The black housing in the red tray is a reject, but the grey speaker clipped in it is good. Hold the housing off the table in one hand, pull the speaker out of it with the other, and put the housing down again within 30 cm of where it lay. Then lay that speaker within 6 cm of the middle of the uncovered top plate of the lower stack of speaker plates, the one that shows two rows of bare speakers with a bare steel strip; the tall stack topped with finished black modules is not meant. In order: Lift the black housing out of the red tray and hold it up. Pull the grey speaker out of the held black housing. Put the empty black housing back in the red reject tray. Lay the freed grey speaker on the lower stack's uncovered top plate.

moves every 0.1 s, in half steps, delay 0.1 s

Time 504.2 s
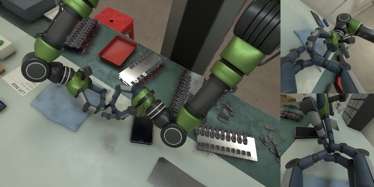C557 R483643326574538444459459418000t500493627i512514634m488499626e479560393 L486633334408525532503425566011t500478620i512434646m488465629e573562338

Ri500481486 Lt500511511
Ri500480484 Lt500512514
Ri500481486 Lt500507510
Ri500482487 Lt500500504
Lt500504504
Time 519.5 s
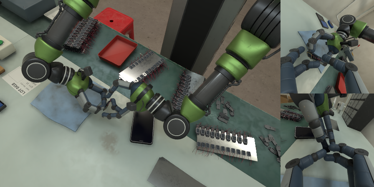C557 R483643326574537444459460418000t500490631i512511632m488498627e479559393 L485633334408531524492427568021t500494634i512434646m488477624e582565347

Lt500497498
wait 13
L502498499
L506496499
L510496498
Rt500511493i500484489m500498498 L513496498
Rt500507496i500487491m500501500 L515494499
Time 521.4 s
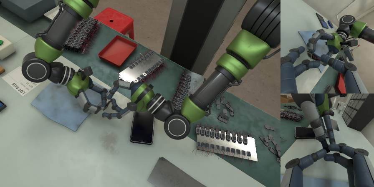C557 R483643326574538444459460418000t500490631i512511632m488498627e479560393 L486632333408531524493427568020t500493633i512434646m488477625e583565348

Rt500505497i500489493m500502501 L516492501t500497499
Rt500506497 L517490503t500495498
L515488504t500492495
Rt500508494i500492497 L513486505t500490493
L513488505t500490493
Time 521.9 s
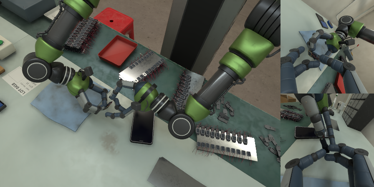C557 R483643326574538444459460418000t500489631i512510631m488500628e479560393 L488631333408531524493427568015t500488631i512434646m488477625e587566350

L511490504
Lt500498498m500501499
Lt500501500
hold
L501500502
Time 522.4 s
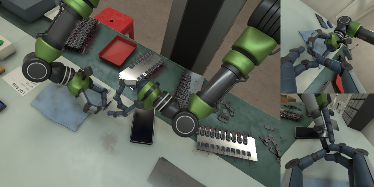C557 R483643326574538444459460418000t500489630i512511632m488500628e479560393 L490629334408531524493427568012t500484628i512434646m488476625e588566352

Lt500499500
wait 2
Lt500515512m500508504
Lt500525515
Lm500508504
Lt500520506m500508503
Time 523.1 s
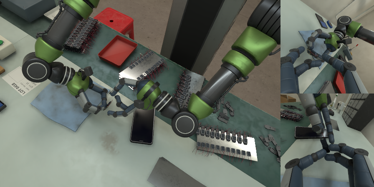C557 R483643326574538444459460418000t500489630i512511632m488500628e479560393 L489630334408531524493427568029t500504642i512434646m488482629e588566352

Lt500520503m500509503
Lt500519502m500509502
Lt500516501m500510501
Rt500507496i500490495 Lm500511499
Lm500512497
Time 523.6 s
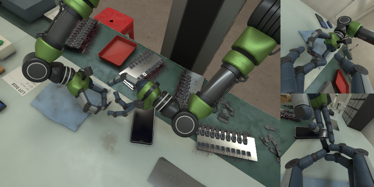C557 R483643326574538444459460418000t500489630i512511632m488500628e479560393 L489629334408531524493427568047t500529645i512434646m488496632e588566352

Lm500512495
Lm500512494
Lm500511494
hold
Lm500504498
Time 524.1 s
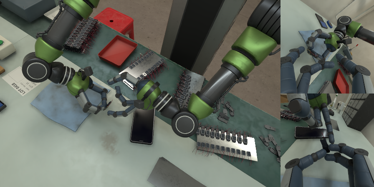C557 R483643326574538444459460418000t500489630i512511632m488500628e479560393 L489630334408531524493427568040t500531645i512434646m488513625e588566352

Lm500496506
hold
Lm500495507
hold
Lm500499502
hold
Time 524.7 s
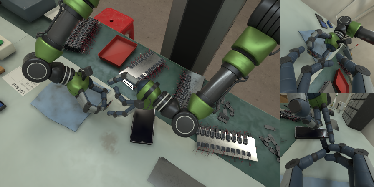C557 R483643326574538444459460418000t500489630i512511632m488500628e479560393 L489630334408531524493427568043t500531645i512434646m488508633e588566352

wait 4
L502498499498502496500
L502498499496502491500
Rt500506497i500489494 L503500496495502485500
L503500496492502479500
L502500495493502477500
L502500495492502475500
